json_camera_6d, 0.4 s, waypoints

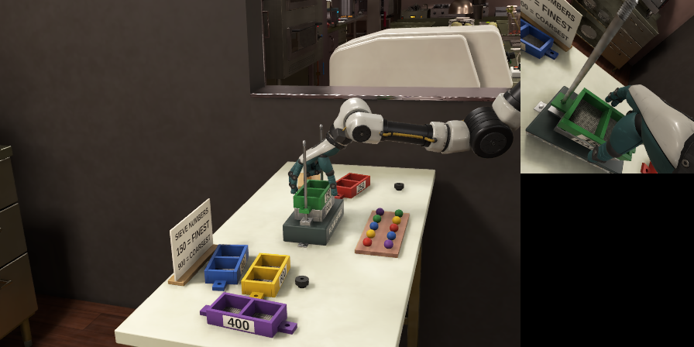R 138 42 1515, 4 95 30, -94 -6 33, 91, tips 15 -7 124, 24 99 125, 6 99 126, -10 41 61, -21 40 55. Base. Camera 1375, -5 -95 -31
{"arm": {"position": [0.138, 0.042, 1.515], "rotation": [-0.335, 0.294, -0.895, -0.941, -0.064, 0.332], "gripper": 0.091, "thumb": [0.015, -0.007, 0.124], "index": [0.024, 0.099, 0.125], "middle": [0.006, 0.099, 0.126], "ring": [-0.010, 0.041, 0.061], "little": [-0.021, 0.040, 0.055]}, "base": [0.000, 0.000, 0.000]}

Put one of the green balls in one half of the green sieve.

{"arm": {"position": [0.146, 0.011, 1.502], "rotation": [-0.368, 0.291, -0.883, -0.929, -0.073, 0.363], "gripper": 0.089, "thumb": [0.015, -0.006, 0.124], "index": [0.024, 0.099, 0.125], "middle": [0.006, 0.099, 0.126], "ring": [-0.010, 0.040, 0.066], "little": [-0.021, 0.039, 0.059]}, "base": [0.000, 0.000, 0.000]}
